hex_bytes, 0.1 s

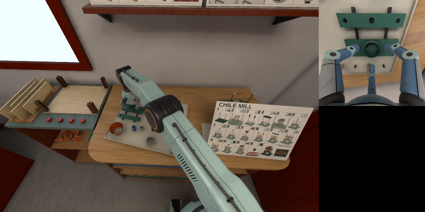R -178 642 534, -1 100 3, -72 -3 69, 68, tips 0 -42 147, 36 21 146, -36 21 147. Base. Camera 701, 0 77 63, 100 0 0

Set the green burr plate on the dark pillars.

7FF8048268027FE80F85F800800800800800800800800800800800800
